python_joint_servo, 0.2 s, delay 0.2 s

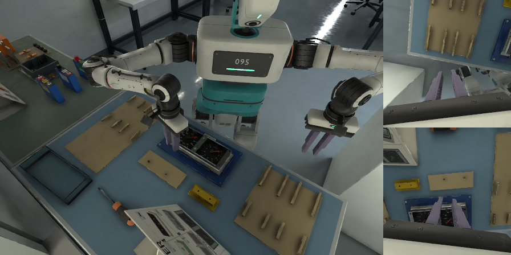R joints 89 55 -76 121 97 -101 110, 377 -222 125, 0 0 -100, -69 -73 0, 28. L joints 117 64 -105 125 -75 91 -131, 358 262 136, 0 0 -100, -19 -98 0, 26. Torso joints 299. Base. Camera 821 -112 748, -65 -6 -76, -10 99 1
right.servo_j([1.559, 0.963, -1.333, 2.117, 1.688, -1.769, 1.924])
right.gripper.move(0.028)
left.servo_j([2.042, 1.115, -1.835, 2.181, -1.314, 1.587, -2.290])
left.gripper.move(0.026)
torso.move(0.299)
base.move(0.000, 0.000, 0.000)

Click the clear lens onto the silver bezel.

right.servo_j([1.559, 0.968, -1.332, 2.121, 1.688, -1.768, 1.923])
left.servo_j([2.041, 1.109, -1.835, 2.179, -1.313, 1.587, -2.286])
base.move(0.000, 0.000, 0.086)
